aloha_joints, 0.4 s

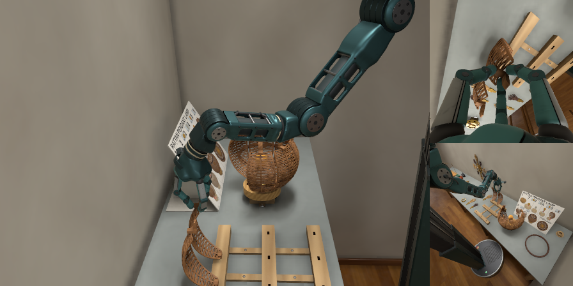R joints -42 37 68 -17 -71 -153, 512 345 219, -3 -1 -100, -97 -25 3, 21, tips 0 -19 153, 16 9 153, -16 9 153. Torso joints 831. Base. Camera 99 1186 855, 34 -83 -44, -93 -35 -7
[-0.728, 0.651, 1.190, -0.304, -1.247, -2.664, 0.14, 0.000, -0.019, 0.153, 0.016, 0.009, 0.153, -0.016, 0.009, 0.153, 0.831, 0.000, 0.000, 0.000]

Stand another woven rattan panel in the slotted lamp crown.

[-0.728, 0.653, 1.185, -0.304, -1.245, -2.663, 0.02, 0.000, -0.010, 0.149, 0.003, 0.002, 0.147, -0.004, 0.002, 0.147, 0.831, 0.000, 0.000, 0.000]
